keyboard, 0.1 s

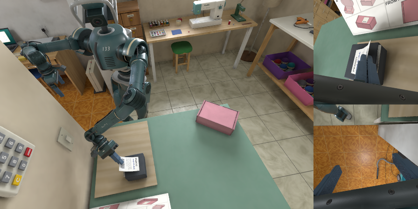R -621 588 638, 0 100 1, 36 0 -93, 110. L -257 788 256, 63 58 -51, -72 68 -13, 0. Base. Camera 1727, -6 78 63, 100 8 0

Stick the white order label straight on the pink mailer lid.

L> d1 r18 w9 e2
